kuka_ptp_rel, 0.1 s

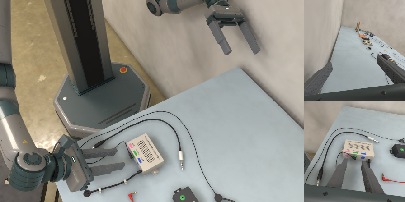R joints 39 28 -15 63 -96 91 -81, 692 -244 51, 6 79 -61, 100 -8 0, 40. L joints 4 9 9 127 -150 58 7, 649 266 179, 94 -24 -25, -14 -92 36, 128. Torso joints 750. Camera 1048 -370 832, -49 34 -80, 57 82 1

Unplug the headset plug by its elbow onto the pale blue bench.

R: PTP_REL {A1 -0.08, A2 -0.73, A3 -0.25, A4 -0.91, A5 -0.03, A6 -0.45, A7 -1.14}
